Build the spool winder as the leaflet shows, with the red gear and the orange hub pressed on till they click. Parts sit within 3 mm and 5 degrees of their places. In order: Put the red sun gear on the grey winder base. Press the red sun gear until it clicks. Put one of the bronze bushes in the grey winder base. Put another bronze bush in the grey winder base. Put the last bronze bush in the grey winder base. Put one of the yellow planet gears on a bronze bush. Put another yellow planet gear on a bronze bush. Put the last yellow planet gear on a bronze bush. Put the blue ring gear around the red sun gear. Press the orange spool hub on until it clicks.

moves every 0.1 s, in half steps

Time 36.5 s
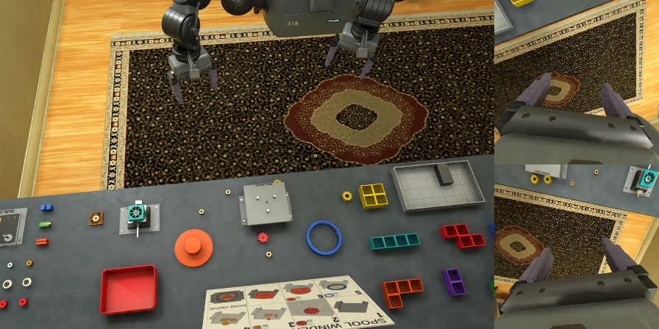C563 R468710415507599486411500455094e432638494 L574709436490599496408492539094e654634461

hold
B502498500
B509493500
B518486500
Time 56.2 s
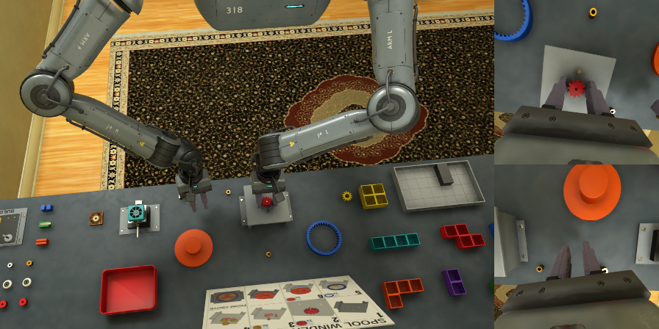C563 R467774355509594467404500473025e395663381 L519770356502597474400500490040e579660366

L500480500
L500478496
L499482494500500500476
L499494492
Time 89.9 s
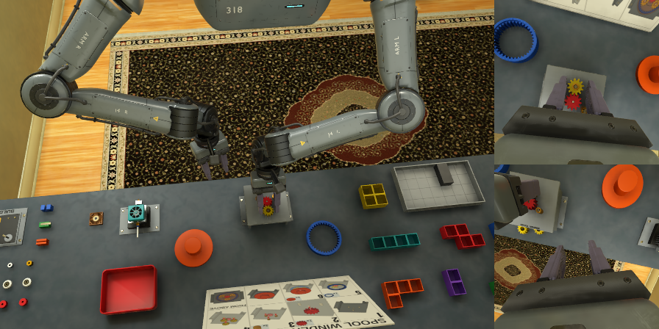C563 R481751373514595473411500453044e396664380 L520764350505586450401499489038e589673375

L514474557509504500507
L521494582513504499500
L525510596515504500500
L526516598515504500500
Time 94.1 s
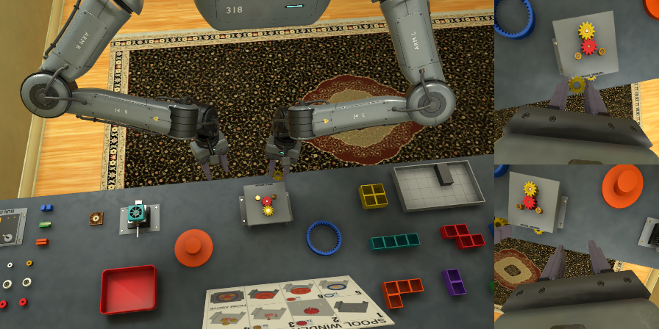C563 R481751373514595473411500453044e396664380 L527761375491594469404500529032e605668378

L495500474500536500500
L493500475500536500500
L493500475500536500500
L497500473500536500500
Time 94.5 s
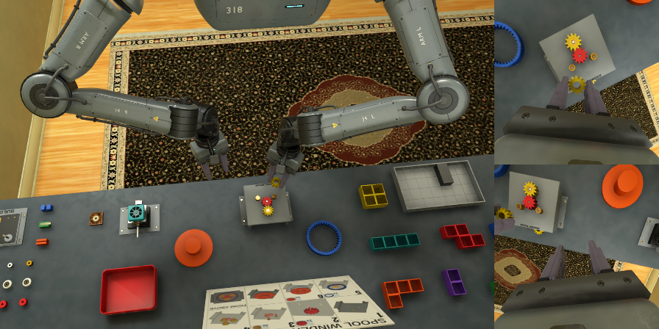C563 R481751373514595473411500453044e396664380 L525761370483594472416501554032e606660374

L495500474500534500500
L495502474500534500500
L496506476501536502500
L495508478501534502500
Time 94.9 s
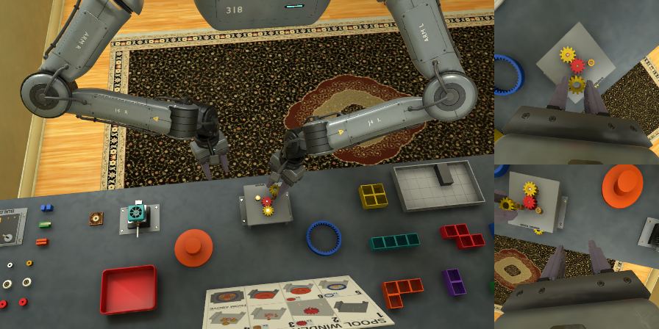C563 R481751373514595473411500453044e396664380 L524762364475594478434500575032e607655371

L499514487500520500500
L498518496
L499516503
L501510502
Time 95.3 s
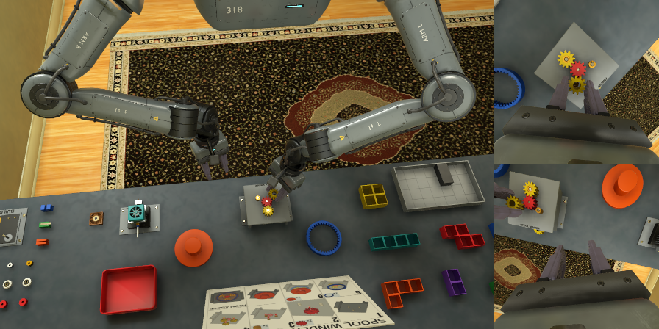C563 R481751373514595473411500453044e396664380 L524765362473594481441500581032e606655371

L500506500
hold
hold
L500500500
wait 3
L503502501
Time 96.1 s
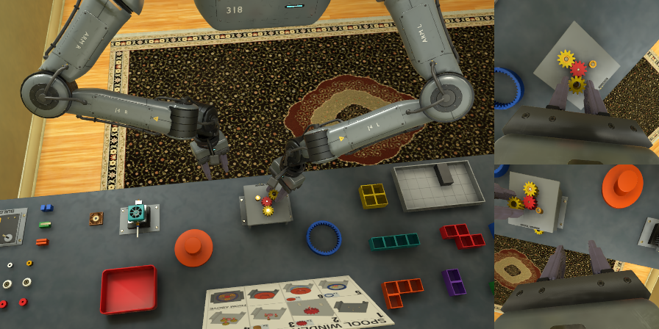C563 R481751373514595473411500453044e396664380 L524766362473594480441500581032e605656371

L505502502500502500500
L504502500
L502502499
L500504500
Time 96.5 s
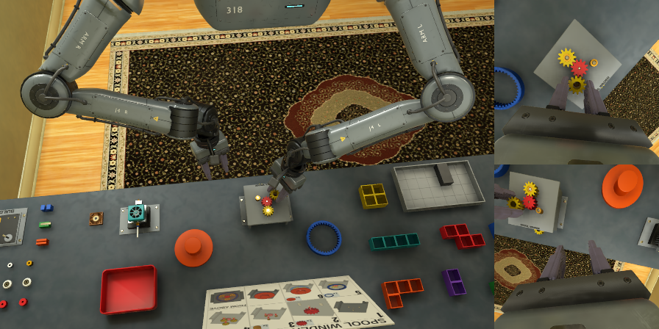C563 R481751373514595473411500453044e396664380 L525766362473594481442500581032e606656371

L500506500
L500510500
L500514500
L500514500
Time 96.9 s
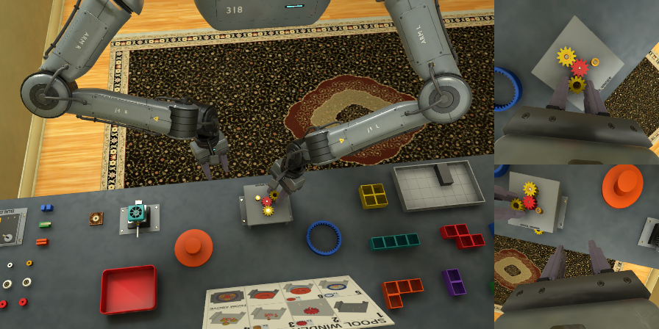C563 R481751373514595473411500454044e396664380 L525769362473594481442500581032e605657371

L499512498
hold
L499502498
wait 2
L500500500500500500510
L500500500500500500507
hold
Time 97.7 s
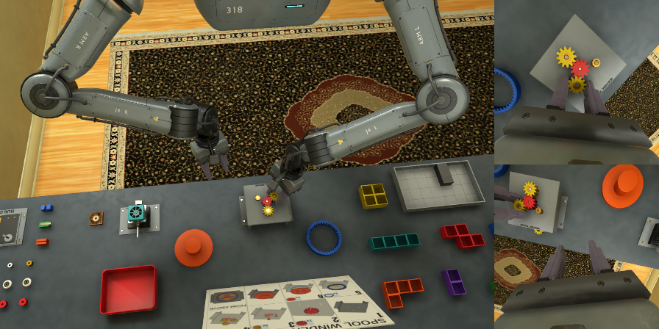C563 R481751373514595473411500453044e396664380 L525770362473594481442500581032e605658372

hold
hold
hold
R503502501 L500496500
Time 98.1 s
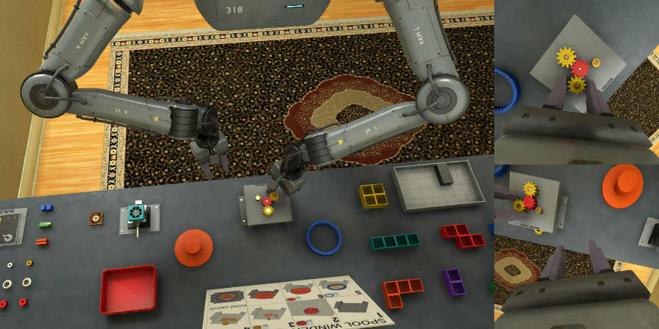C563 R481751373514595473411500453044e396664380 L525770362473594481442500581039e605658372

R518510507500506500500 L500474500
R540520515499510498500 L505454496502498499500
R563528523497514499500 L524456485504490498500
R571536527498520501500 L541470475505482498485
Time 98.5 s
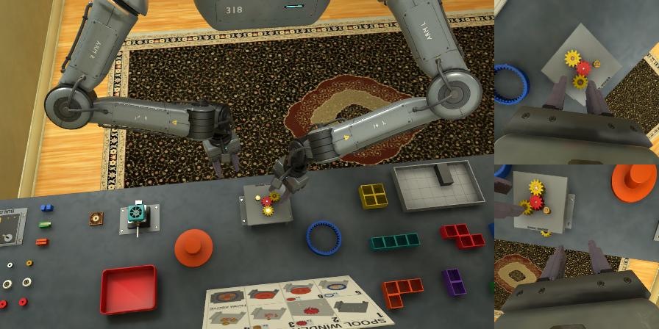C563 R491756377512595471408500462044e405672378 L528762360475595481437499578039e608653371

R579538530499522498500 L562488466506474495500e528476505
R577538531499520498500 L569502458508468494500
R575538530498520501500 L572508455509466496500
R571536527498520501500 L575508456508466494500
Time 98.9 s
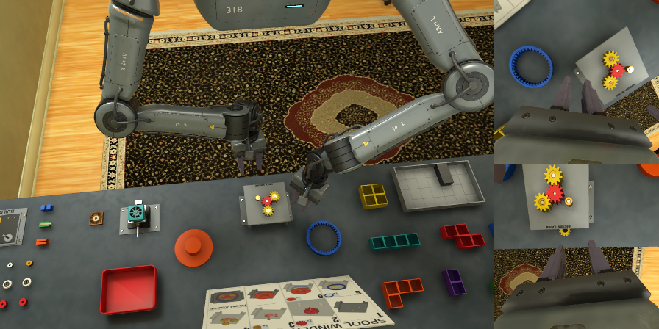C563 R506763383508595469403500475044e425688383 L541762352482597482422497563024e615650373

R551540512498518501500 L575506456508466494500
R525544491497514499500 L570508456509468496500
R511536480 L572508455508468494500
R503526481500502500500 L573506457508466494500
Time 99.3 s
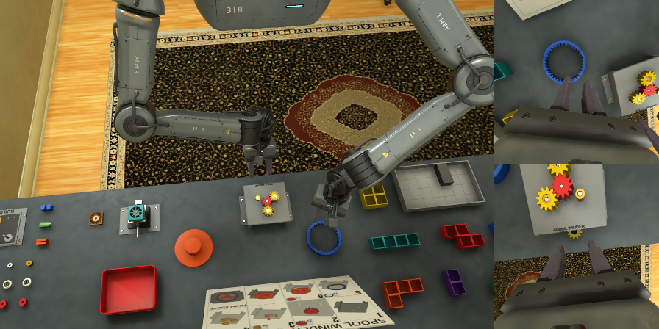C563 R514772383505594467401500485044e435690381 L558763342491598485409498541024e619649375

R500518489 L573506457506466495500
R502512495 L570510460506468495500
R500506496 L552524470509470496500
L532538479507472497500
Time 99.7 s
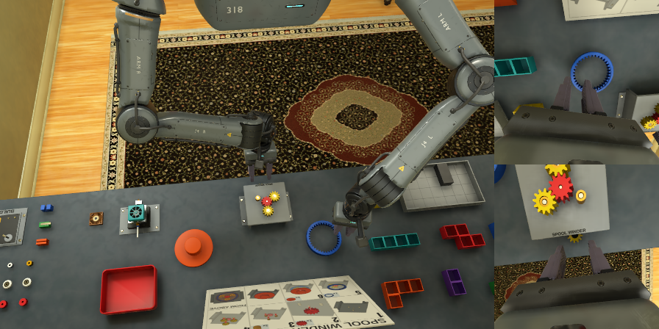C563 R514775381504594468401500486044e436689379 L572767333497599490401499517024e619650376

L513540490503484497500
L503532497
L499522498
L500514500500500500500
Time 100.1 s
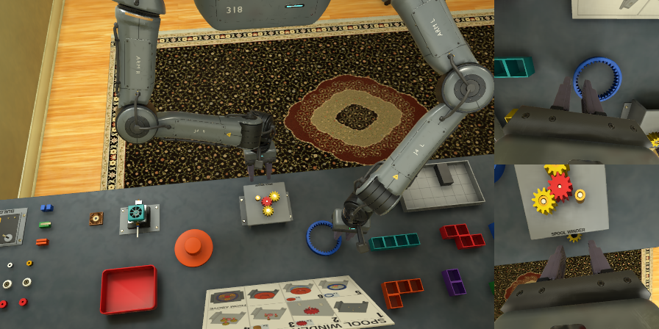C563 R514775381504595468401500486044e436689379 L574774332499600491400500509024e615654376

L500506500
hold
hold
R501516488
R504532479500498500500
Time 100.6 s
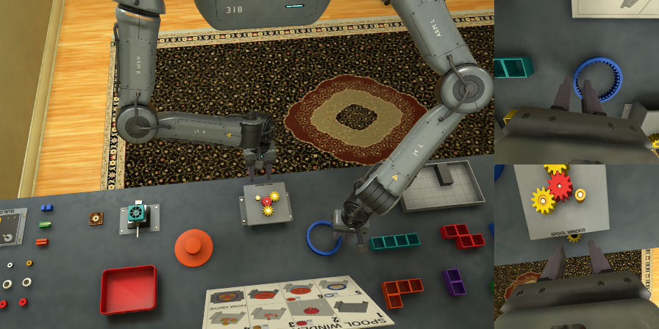C563 R514776381504595468401500486044e437688378 L574775332499600491400500509024e615655376

R505534476
R503528481500500500467
R501518488
R501510493
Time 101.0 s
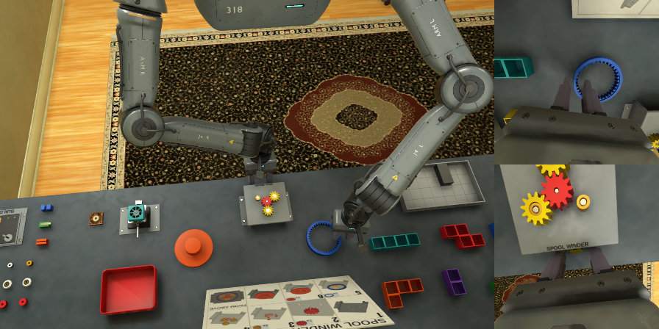C563 R515783376504595468401500485044e440686375 L574775332499600491400500509024e615655376

hold
hold
hold
R500500500500500500490
R500500500500500500490
R500500500500500500490
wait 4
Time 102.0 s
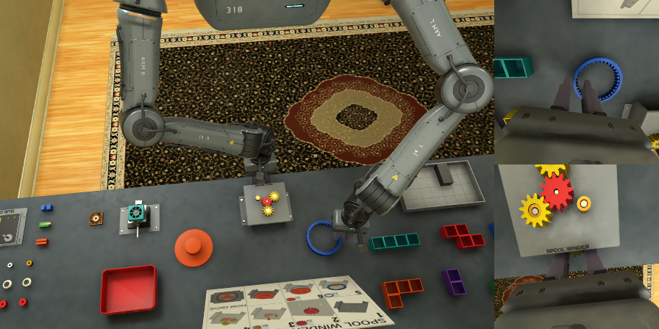C563 R515784376504595468401500485032e440686375 L574775332499600491400500509024e615655376

R498476514
R495454528
R493442534500500500500
R493438529500498500500
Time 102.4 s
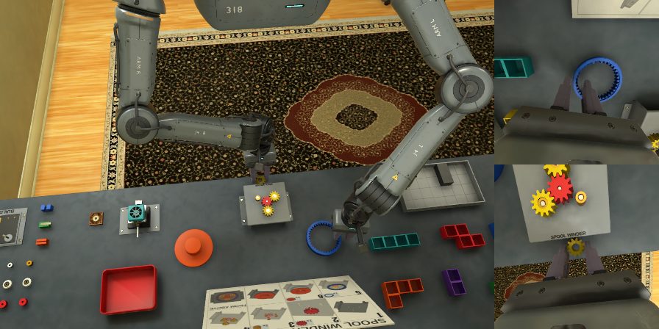C563 R514775381505595468401500485032e436688379 L574775332499600491400500509024e615655376

R493440510500492500500
R492446486500484500500e483500505
R492458458498474501500e482472469 Le496494495
R492468438498468501500
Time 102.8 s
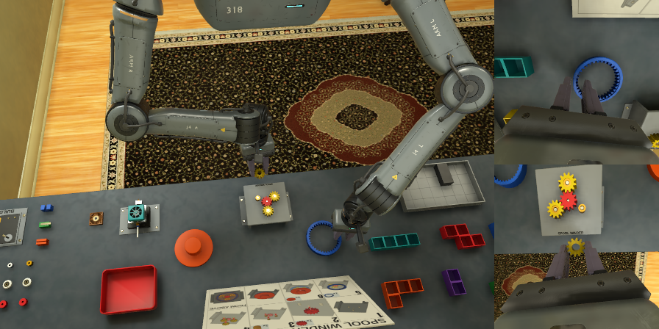C563 R513763378509594468404500473032e431688379 L574775332499600491400500509024e615654375

R492474427500466500500
R492480429502464499500
R494502448502466499500
R497524469500470500500
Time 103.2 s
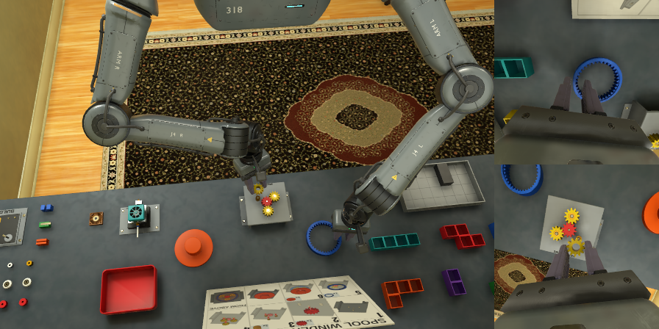C563 R511760364517595472414500448032e425675369 L574775332499600491400500509024e615654375

R500530485500482500500 L501502502
R499524494
R500516500
R499510503
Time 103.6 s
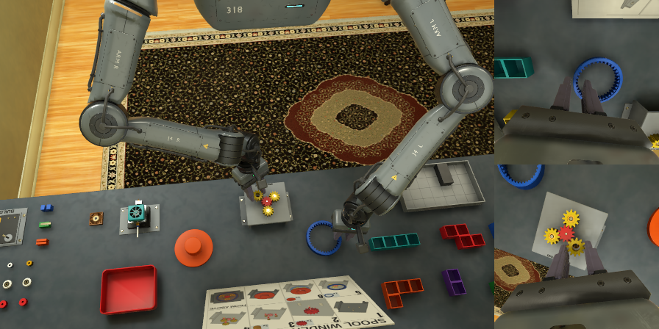C563 R511765362519595474419500442032e424674368 L574775332499600491400500509024e615654375

R501506502
hold
hold
hold
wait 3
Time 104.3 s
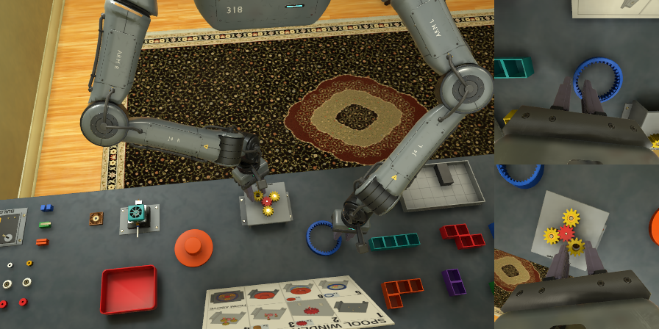C563 R511766362519595474419500442032e424674368 L574775332499600491400500509024e615654375

R500504500500498500500 L499518498
R499506498 L498538495
R499506498 L498540496
R500506500 L499532498500500500487
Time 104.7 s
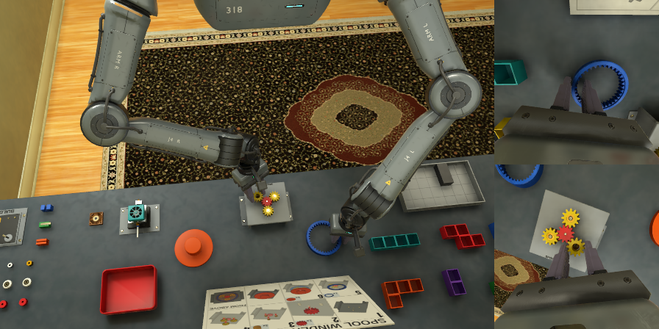C563 R511767362519595474419500441032e425674368 L574782331499600491400500509024e611658375

R503510501 L501522497
R500512500 L499512498
R500512500
R500512500
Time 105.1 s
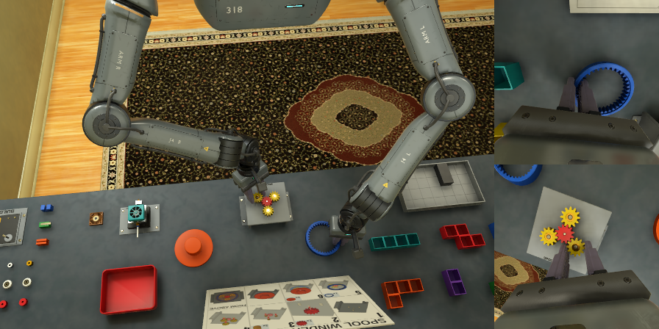C563 R511770362519595474419500441032e425675368 L574784331499600491400500509012e609660375

R502508499
hold
R502500499 L500500500
L500500500500500500494
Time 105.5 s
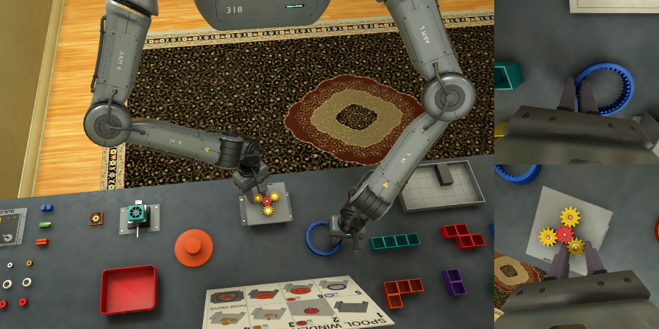C563 R511770362519595474419500441032e425675368 L574784331499600491400500509012e609660375

L500500500500500500494
L500500500500500500494
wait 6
R500500500500500500510
R500500500500500500507
hold
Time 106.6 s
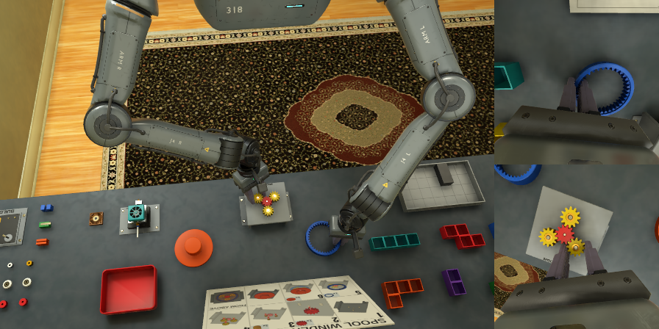C563 R511770362519595474419500441032e426675368 L574784331499600491400500509011e609660375

hold
hold
hold
R497488499 L499486503
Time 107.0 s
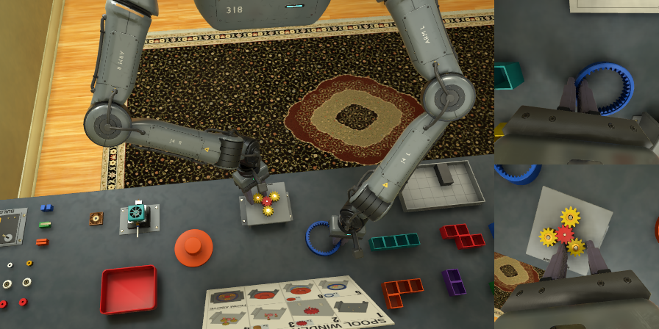C563 R511770362519595474419500441039e425675368 L574784331499600491400500509011e609660375

R494466496500502500500 L495462504
R477456482497508499500 L484438507500504500500
R449462464498516501500 L465424515500508500500
R426474452500522500529 L444426527500512500500
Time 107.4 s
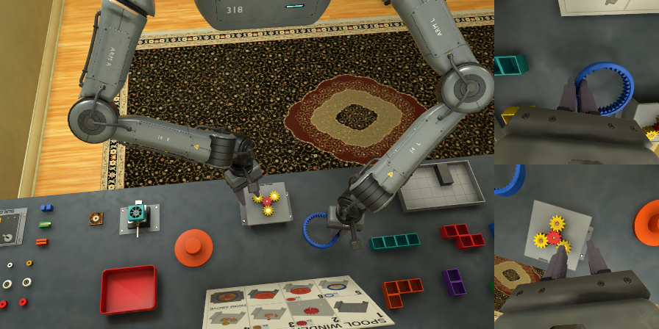C563 R505763358517594472416500446039e419671368 L570772333499600491401500512011e614653374

R417484447500524500500 L431436533502514499500
R415492446500524500500 L419456538502514499500
R417496447500522500500 L411480542500512500500
R417500445500524500500 L407496546501512502500e449512479
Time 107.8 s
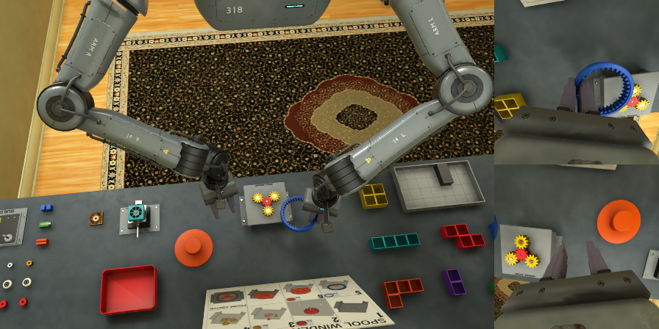C563 R487760346512594469407500463039e406665372 L552762341498600491403500522011e610650371

R417502445497524499500 L407500548500512500500e442512478
R417502445497522499500 L412502543500512500500
R417504447500522500500 L415508540501512502500
R434516455500522500500 L439512529500508500500
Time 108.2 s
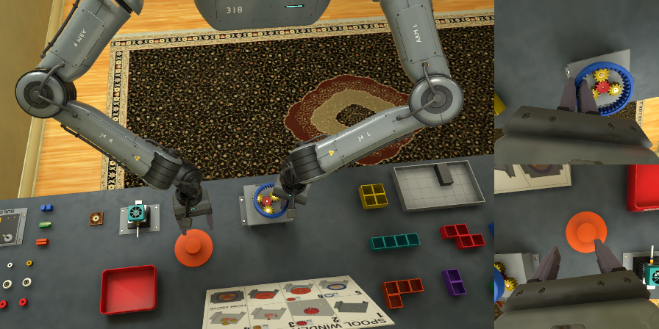C563 R466761332506594467402500482068e397660376 L531763352497600492405500532011e597654367

R459534466498520501500 L473518514
R480540480498514501500 L497518503
R495534489 L504514498
R499526494 L500508500
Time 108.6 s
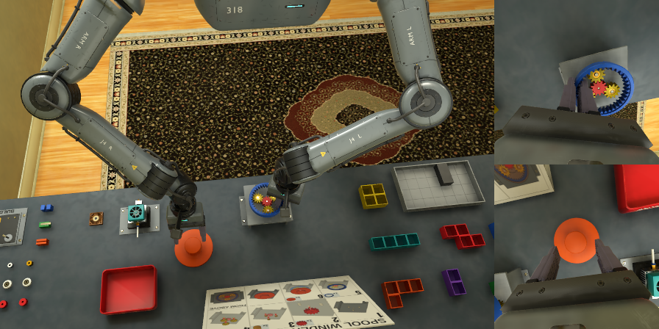C563 R462769328503594466400500490068e398662377 L529766353497600491405500533011e593657367

R501518497 L500504500
R502512499
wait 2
L500500500
hold
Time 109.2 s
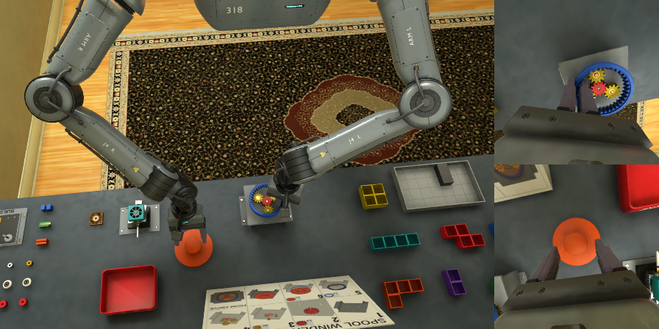C563 R462771328503594466400500490068e399664377 L529767353497600491405500533011e593657367

hold
L502502499500502500500
L502506499500504500500
L502506499
L500506500
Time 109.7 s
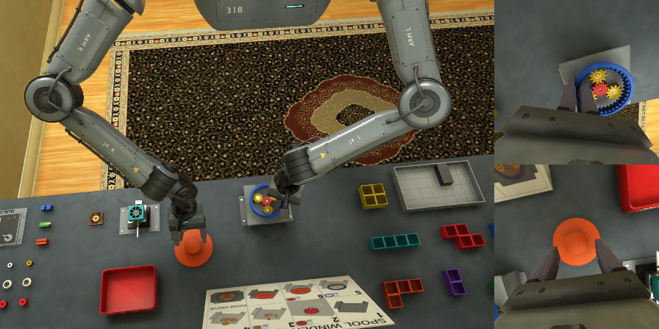C563 R462771328503594466400500490068e399664377 L529768353497600491406501534011e593658367

L500506500
L499506503
L499504503
L500502500
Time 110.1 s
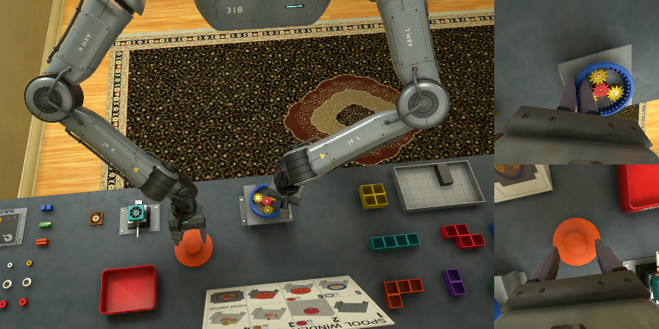C563 R462771328503594466400500490068e399664377 L529769353497600491406500534011e593658368

hold
hold
R501522493 L500506500
R503542488 L500510500500500500510
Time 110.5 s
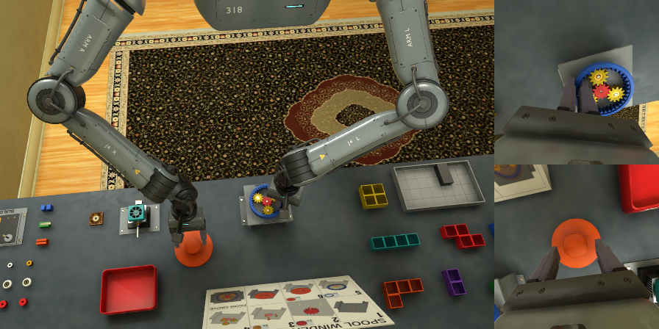C563 R462774327503594466400500490068e400665376 L529770353497600491406501534011e593659368

R504542489 L500510500500500500505
R500534491500500500460 L500506500
R500522496500500500460 L500502500
R501512497500500500460 L502500499
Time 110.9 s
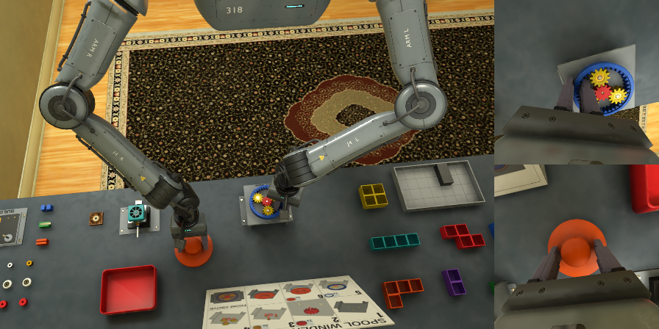C563 R463781325503594466400500490058e405668376 L530771353497600491406501534016e592659368

R499504498500500500460 L502500499
R498500501500500500460
R500500500500500500490
R500500500500500500490
R500500500500500500490
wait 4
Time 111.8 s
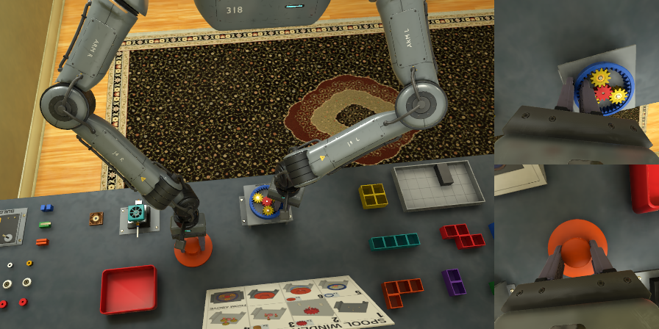C563 R463781325503594466400500490048e405669376 L530771353497600491406500534016e593659368

R502476505500498500500 L499476498498498501500
R510448513500496500500e479472496 L499450498495496502500
R528430518500486500500 L501438497493494503500
R550424528500476500500 L506436499492492501540
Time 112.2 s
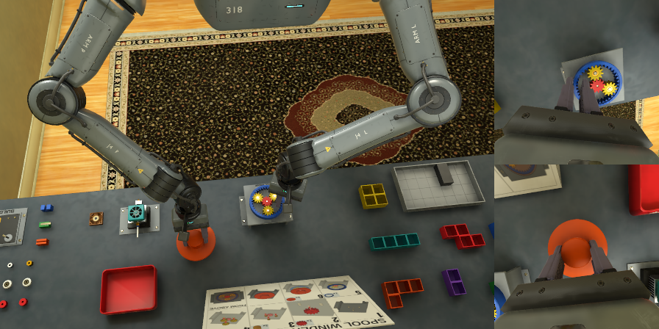C563 R467769329506594466402500482048e401664375 L530760353496599487405500531016e597655367

R566430536500470500500 L519438504490492502540
R575442541500468500500 L536446512488492503540
R587462547502468499500 L563468523488490503540e568474520
R593482551502470499500 L581486530488490503534
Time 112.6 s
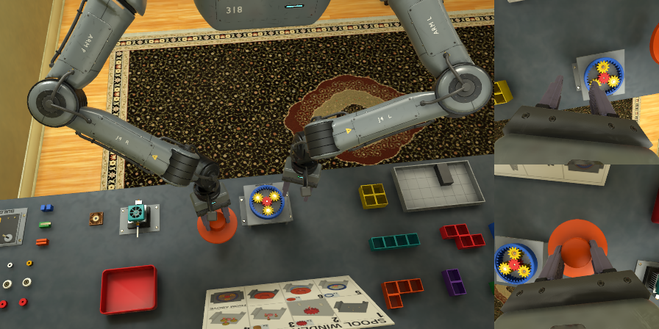C563 R484758338514594469409500459048e403661372 L540750356495597478403500524056e608649369

R595494552500470500500 L592498534488490503500
R596500554500470500500 L587502533488490503500
R593502553500470500500 L569502528490492502500
R593502551500472500500 L550502519494496501500
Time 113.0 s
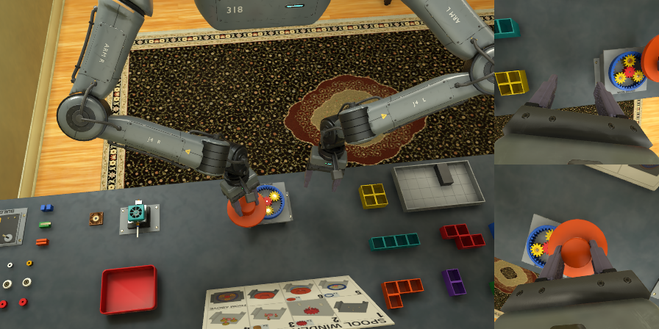C563 R506758350521594473421500439048e416667367 L558750363495595470402500517070e628647381

R587504547500474500500e570518480 L526502508
R576508543500476500500
R542514525500486500500 L500500500
R512518508
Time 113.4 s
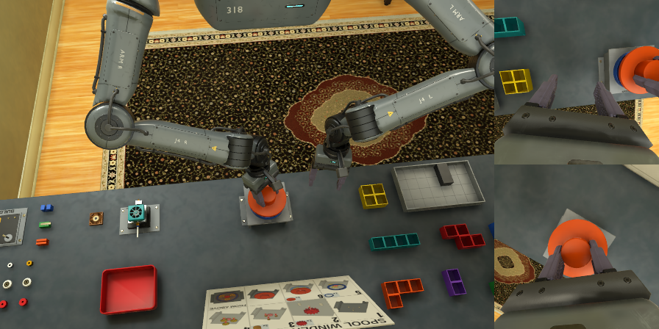C563 R519761357524594476430500429048e429671364 L560750364495595469402500517070e631646384

R500516500
R497510499
R500506500
hold
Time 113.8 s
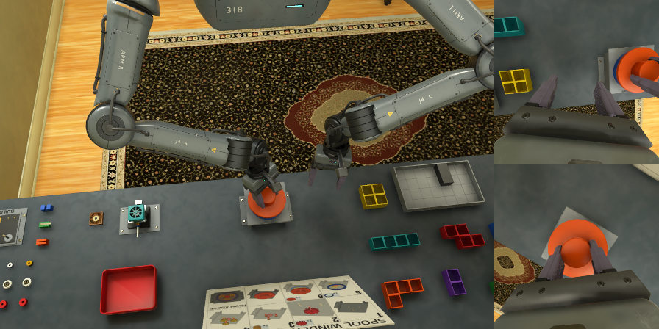C563 R519763357524594476430500429048e429671364 L560750364495595469402500517070e631646384

hold
R499500498
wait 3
R500502500
R502506499
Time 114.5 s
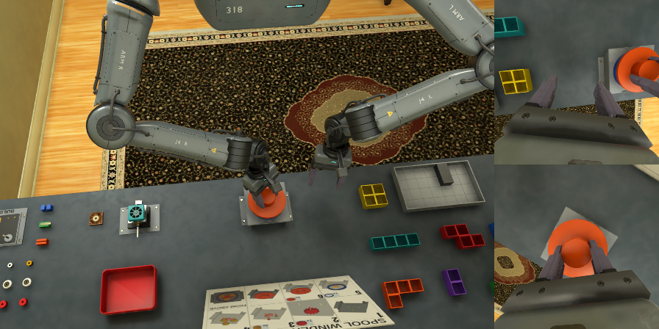C563 R519763357524594476430500429048e429672364 L560750364495595469402500517070e631646384

R502508499
R500506500
R500506500
R500508500
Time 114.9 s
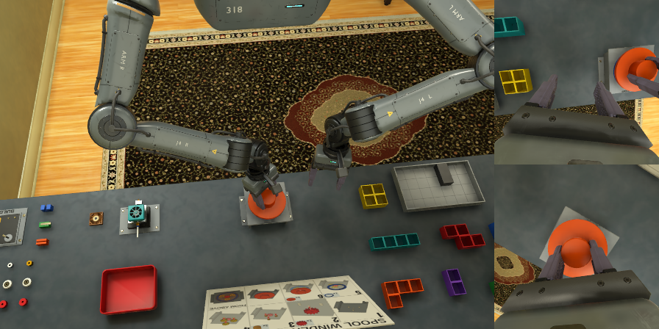C563 R519765357524594476430500429048e430672365 L560750364495595469402500517070e631646384

hold
hold
R500510500
R500516500
R500524500 L500500500
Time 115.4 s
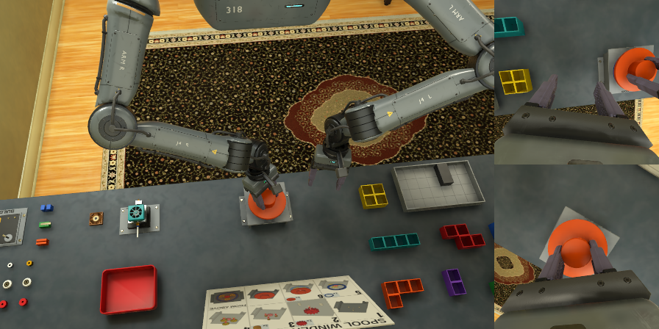C563 R519765357524594476430500429048e430672365 L559750363495595469402500517070e631646384

R498528501
R500530500
R500530500
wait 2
R500520500
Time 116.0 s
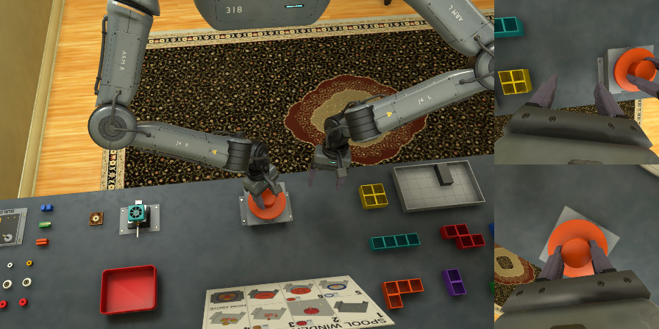C563 R519765357524594476430500429048e430672365 L559751363495595469402500517070e631646384

R500512500500500500511
R500506500
R500502500
hold
